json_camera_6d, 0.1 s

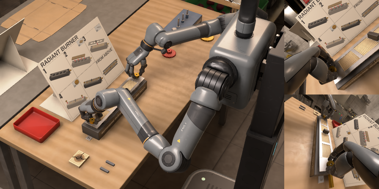R -25 -94 2097, -1 72 69, -89 31 -33, 17, tips 17 29 123, 25 61 125, 6 63 124, -14 42 57. L -208 104 1890, 0 73 69, 80 42 -44, 17, tips 17 -28 123, 25 -61 124, 6 -62 125, -13 -42 57. Camera 2277, 0 -73 -69
{"right": {"position": [-0.025, -0.094, 2.097], "rotation": [0.447, 0.619, -0.646, -0.894, 0.305, -0.327], "gripper": 0.017, "thumb": [0.017, 0.029, 0.123], "index": [0.025, 0.061, 0.125], "middle": [0.006, 0.063, 0.124], "ring": [-0.014, 0.042, 0.057]}, "left": {"position": [-0.208, 0.104, 1.890], "rotation": [0.604, -0.547, 0.579, 0.797, 0.418, -0.436], "gripper": 0.017, "thumb": [0.017, -0.028, 0.123], "index": [0.025, -0.061, 0.124], "middle": [0.006, -0.062, 0.125], "ring": [-0.013, -0.042, 0.057]}}

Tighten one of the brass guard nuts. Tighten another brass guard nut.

{"right": {"position": [-0.028, -0.094, 2.097], "rotation": [0.046, 0.689, -0.723, -0.999, 0.025, -0.039], "gripper": 0.003, "thumb": [0.019, 0.047, 0.118], "index": [0.024, 0.052, 0.122], "middle": [0.006, 0.054, 0.121], "ring": [-0.013, 0.042, 0.057]}, "left": {"position": [-0.208, 0.104, 1.889], "rotation": [0.876, -0.334, 0.348, 0.482, 0.605, -0.634], "gripper": 0.003, "thumb": [0.018, -0.044, 0.118], "index": [0.024, -0.054, 0.122], "middle": [0.006, -0.054, 0.121], "ring": [-0.013, -0.043, 0.056]}}
